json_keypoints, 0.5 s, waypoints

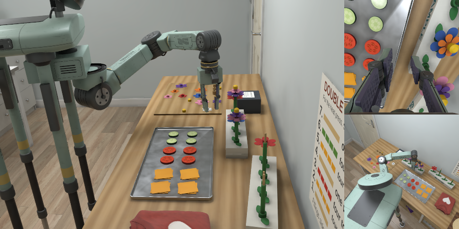R 668 -103 976, 1 -1 -100, 100 3 1, 30. Base. Camera 417 -1302 1479, 8 91 -40, 99 -11 -7
{"arm": {"points": [667.0, -101.6, 1096.0, 642.8, -103.5, 975.9, 692.5, -102.1, 976.1]}, "base": [0.0, 0.0, 0.000]}

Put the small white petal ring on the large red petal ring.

{"arm": {"points": [696.8, 93.2, 1060.1, 671.5, 93.6, 940.2, 721.2, 92.6, 940.1]}, "base": [0.0, -0.1, 0.000]}
